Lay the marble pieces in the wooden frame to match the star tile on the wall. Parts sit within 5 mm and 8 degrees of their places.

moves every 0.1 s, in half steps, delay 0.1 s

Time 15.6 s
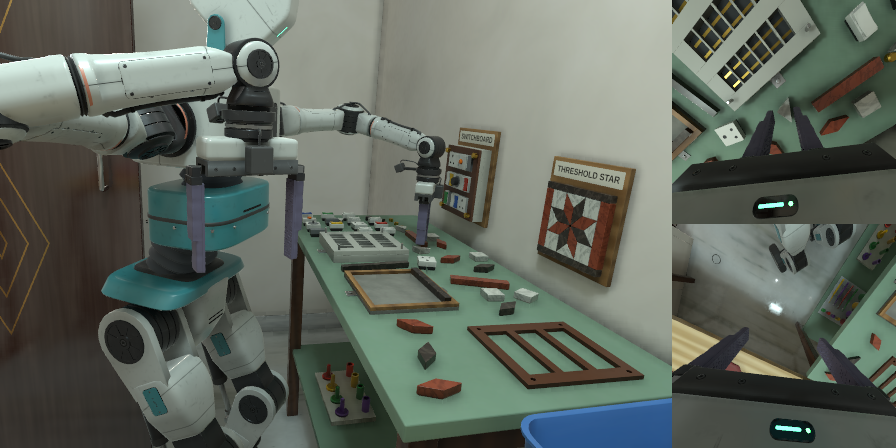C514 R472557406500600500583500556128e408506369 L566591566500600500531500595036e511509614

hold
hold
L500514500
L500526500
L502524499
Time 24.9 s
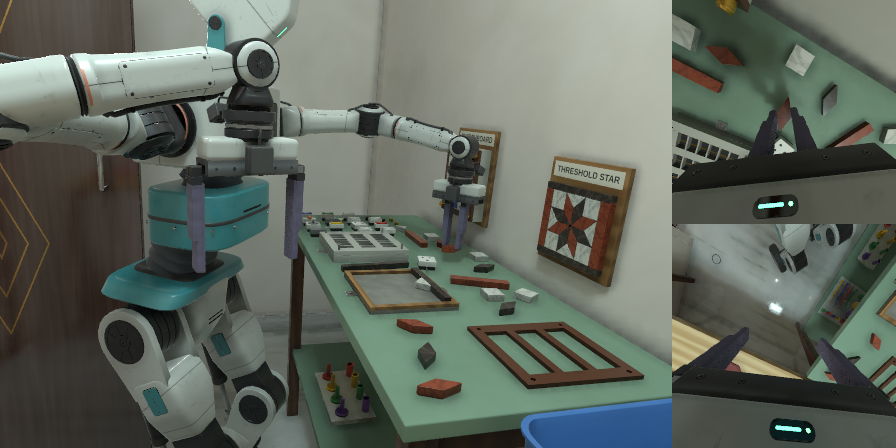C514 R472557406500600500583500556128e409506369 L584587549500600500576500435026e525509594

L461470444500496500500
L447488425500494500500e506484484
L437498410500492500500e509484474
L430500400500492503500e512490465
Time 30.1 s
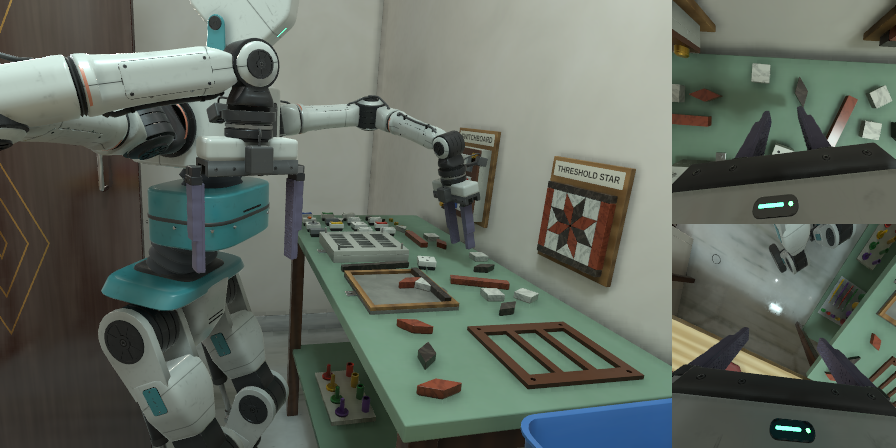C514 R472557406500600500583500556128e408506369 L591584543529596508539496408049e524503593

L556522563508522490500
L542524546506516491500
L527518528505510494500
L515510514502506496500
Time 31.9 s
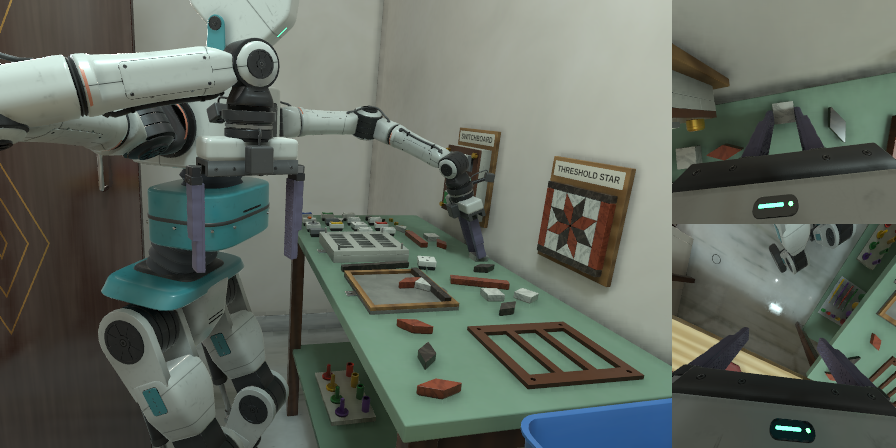C514 R472557406500600500583500556128e409506369 L606596559538592508520500402038e523511597

L500474500500500500490e500484500
L500462500e498476501
L498454497
L486450488
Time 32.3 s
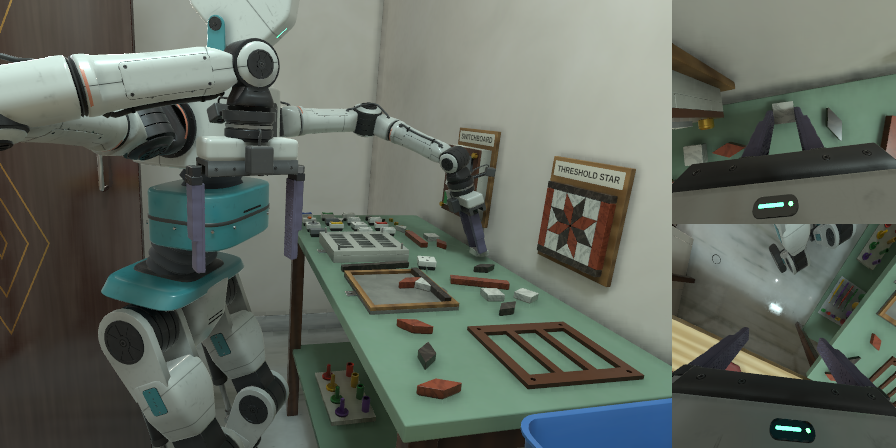C514 R472557406500600500583500556128e409506369 L606591559538592508520500402038e522508598

L471452472
L451470454
L432488438
L420498427500498500500
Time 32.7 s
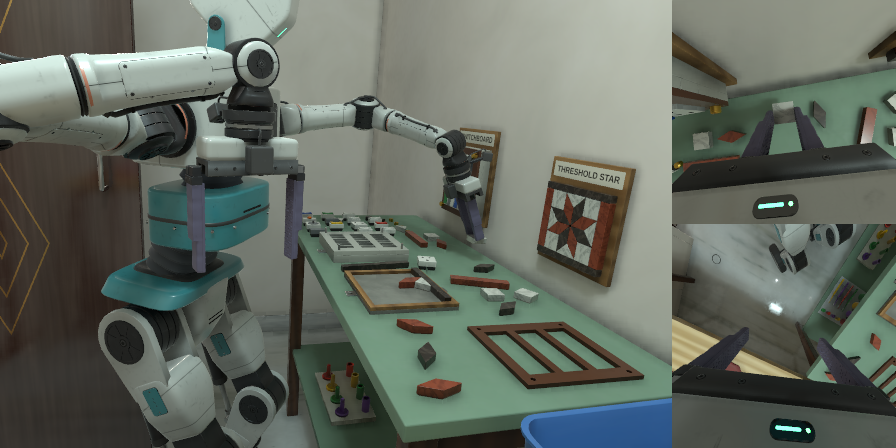C514 R472557406500600500583500556128e409506369 L599581553538592508520500402038e521503599

L409500419e510486479
L407500416e513480469
L407500416500498503500
L409502415
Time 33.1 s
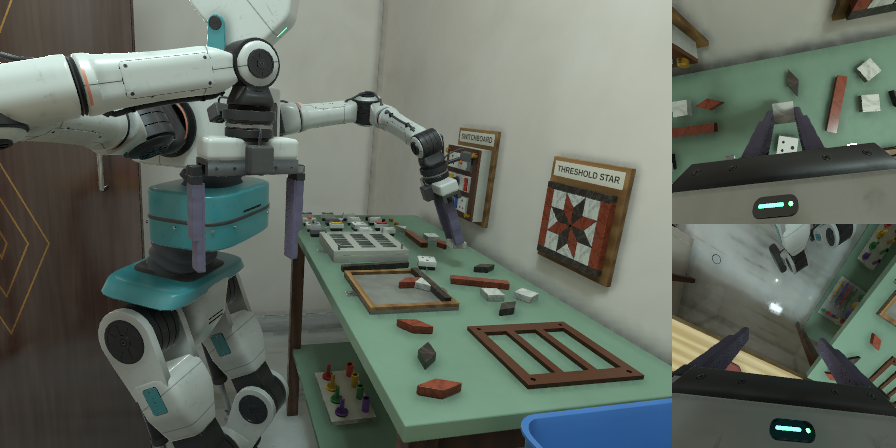C514 R472557406500600500583500556128e409506369 L580581535539592508521500402038e523500596

L410504417
L412512420500498500500
L418522425
L433528439e516504433
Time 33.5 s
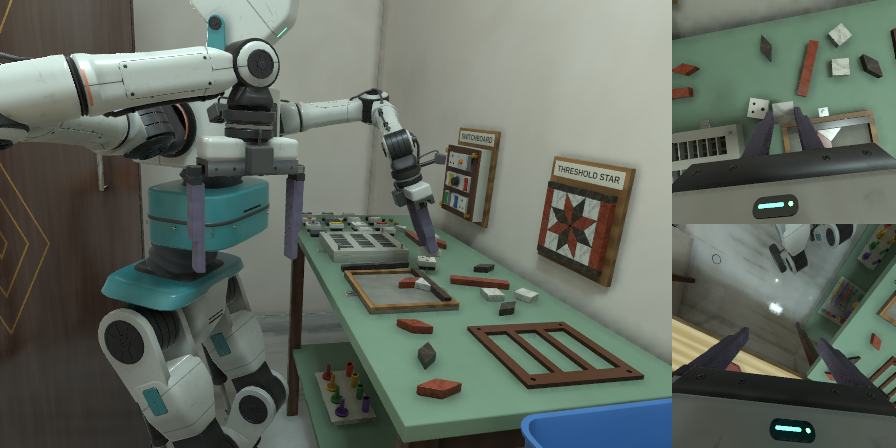C514 R472557406500600500583500556128e409506369 L560582517539592509522500403038e527499583

L449526455
L468518471
L484512484
L493506493
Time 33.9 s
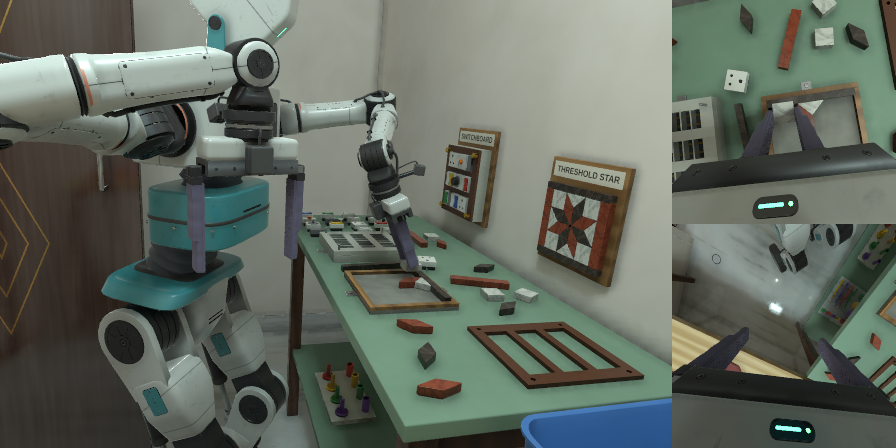C514 R472557406500600500583500556128e409506369 L548587506538592509523500403038e530501571

hold
hold
hold
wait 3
L501510502492498499500
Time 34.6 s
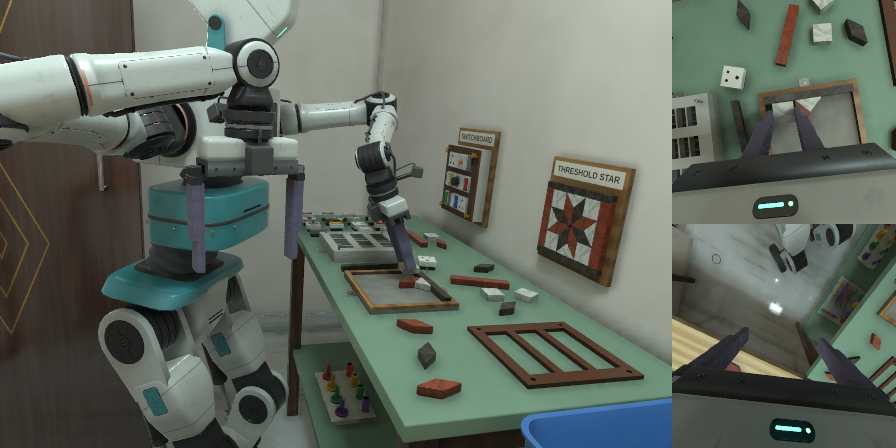C514 R472557406500600500583500556128e409506369 L547588505538592509523500403038e530501570

L501520502482498495500
L501520502477500494500
L503512498478500496500
L502508499486500498500
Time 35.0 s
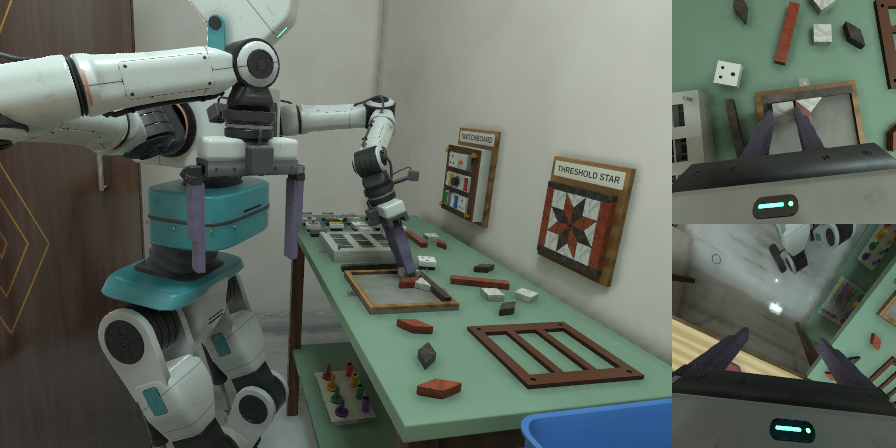C514 R472557406500600500583500556128e408506369 L548591506541591499523488403038e530504577

L502506499494500499510
L502502499499500498507
hold
L498500501500500500500
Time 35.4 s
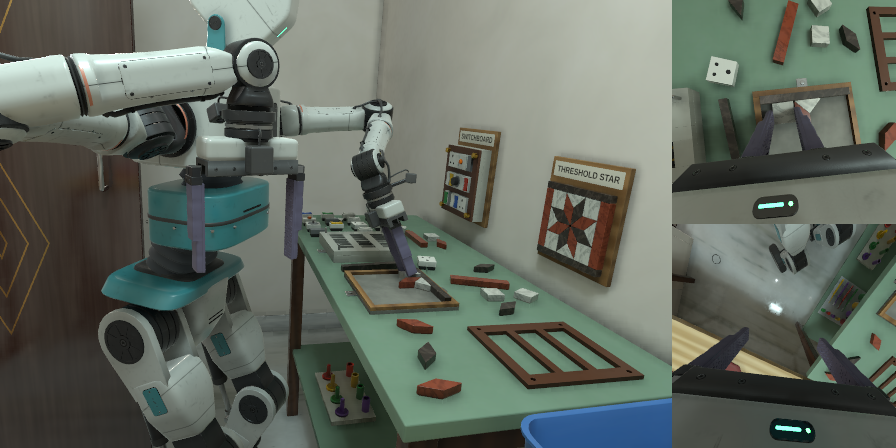C514 R472557406500600500583500556128e408506369 L548593505542590492523481404038e529506580

hold
hold
L502500499
L502500496
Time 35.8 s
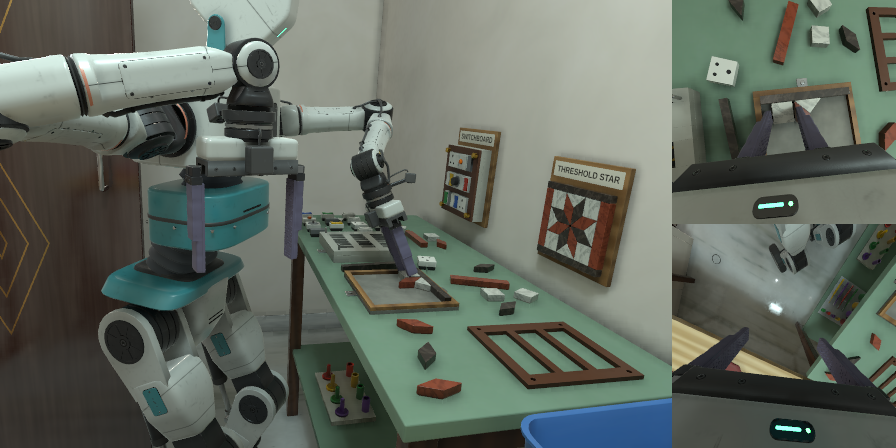C514 R472557406500600500583500556128e409506369 L548593505542590492523481404045e529506581

L501500492
L501500492
hold
hold
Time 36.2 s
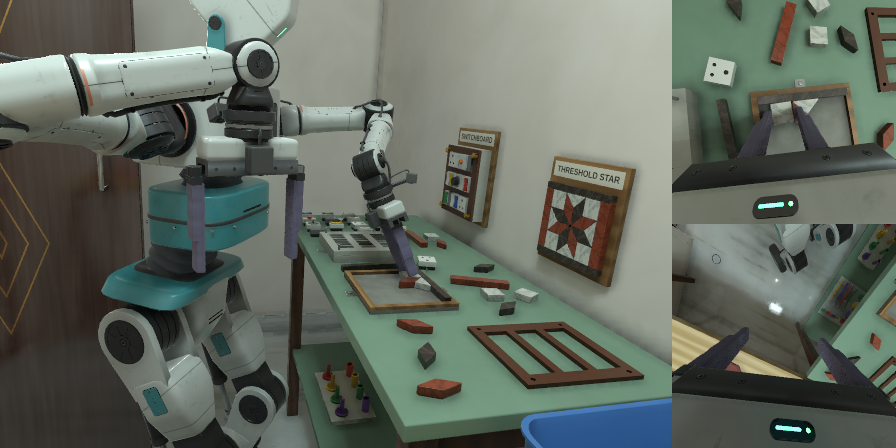C514 R472557406500600500583500556128e409506369 L548593504542590493523481404045e529506579

hold
L500490503
L496478505501500502480
L490466514500498507500
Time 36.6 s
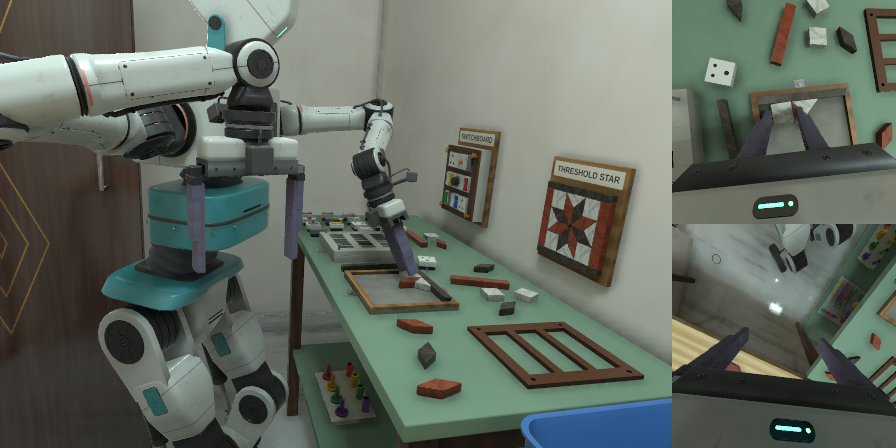C514 R472557406500600500583500556128e409506369 L548591504542591493523482404045e529506579

L483464524502498513500
L473480541503496522500
L462496554505494531500
L456506563505494535500
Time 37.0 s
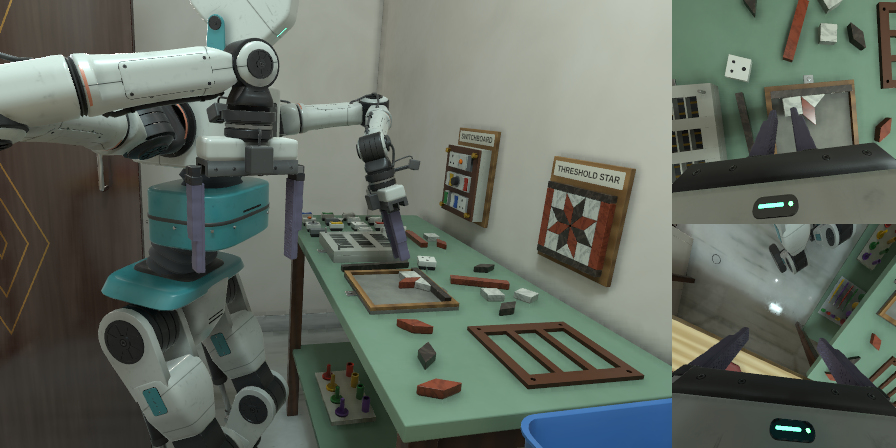C514 R472557406500600500583500556128e409506369 L543586511530595495528486405025e527502586

L457506564505494535500
L462494554505496531500e480496541
L470486541504498524500
L481514525503498515500
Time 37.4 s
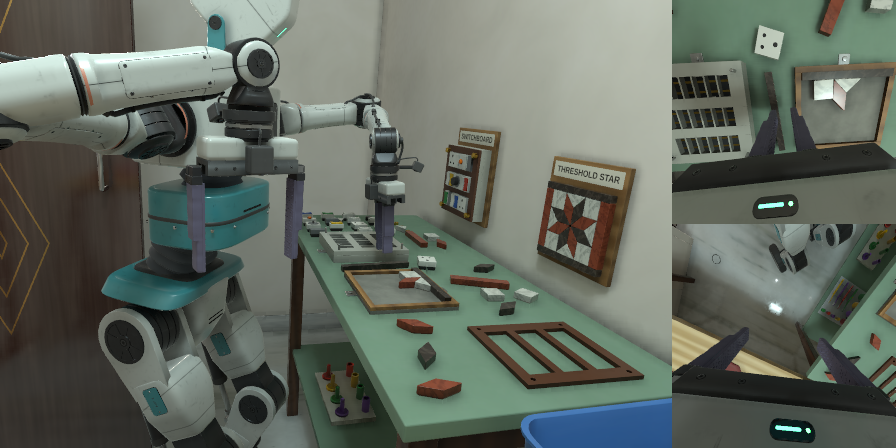C514 R472557406500600500583500556128e408506369 L534585524506600499533497406025e522502597

L490544514501498509500
L497536507
hold
hold
